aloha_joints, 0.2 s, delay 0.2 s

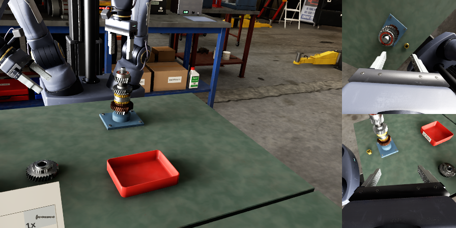R joints 9 11 -19 99 37 73 67, 442 -263 971, 26 72 -64, 94 -34 0, 105. L joints -60 26 -28 79 -5 88 155, 397 10 1047, 0 0 -100, -85 -53 0, 71. Torso joints 402. Base. Camera 1486 -346 1362, -79 43 -43, 43 90 10
[-1.039, 0.460, -0.489, 1.387, -0.079, 1.537, 2.709, 0.65, 0.155, 0.196, -0.335, 1.725, 0.653, 1.276, 1.172, 0.95, 0.402, 0.000, 0.000, 0.000]

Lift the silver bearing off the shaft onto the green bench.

[-0.922, 0.603, -0.485, 1.275, -0.039, 1.489, 2.619, 0.65, 0.155, 0.194, -0.335, 1.726, 0.652, 1.277, 1.172, 0.95, 0.402, 0.000, 0.000, 0.000]
